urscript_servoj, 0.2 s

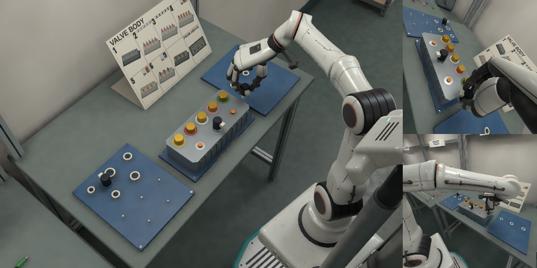R joints 25 2 103 17 81 -111, 552 -78 139, 2 1 -100, 65 76 2, 21, tips 21 44 176, 35 86 179, 9 87 178, -15 61 79, -31 60 72. Torso joints 387. Base. Camera -111 679 1224, 45 -38 -81, -64 -77 0
servoj([0.4406, 0.0391, 1.7973, 0.2921, 1.4097, -1.9403])
rq_move(215)
set_thumb([0.021, 0.044, 0.176])
set_index([0.035, 0.086, 0.179])
set_middle([0.009, 0.087, 0.178])
set_ring([-0.015, 0.061, 0.079])
set_little([-0.031, 0.060, 0.072])
set_torso([0.387])
set_base([0.000, 0.000, 0.0000])

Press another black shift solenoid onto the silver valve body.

servoj([0.4181, 0.0808, 1.7420, 0.2357, 1.5476, -2.0773])
rq_move(243)
set_thumb([0.026, 0.074, 0.166])
set_index([0.031, 0.067, 0.172])
set_middle([0.008, 0.075, 0.172])
set_ring([-0.014, 0.061, 0.079])
